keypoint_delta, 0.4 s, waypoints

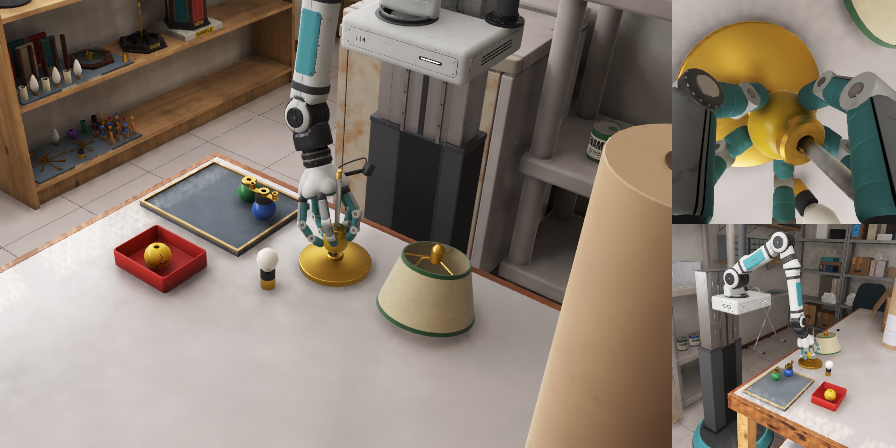R 34 935 1312, 25 88 -41, -68 -14 -72, 46, tips 0 -32 146, 29 -10 145, 18 25 146, -18 25 146, -31 -10 145. Base. Camera 1005, 2 57 82, 100 -4 0

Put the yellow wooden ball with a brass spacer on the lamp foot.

R500510500502500503496498496t500499500i501500501m501500500r500501501l499500501 B500500500
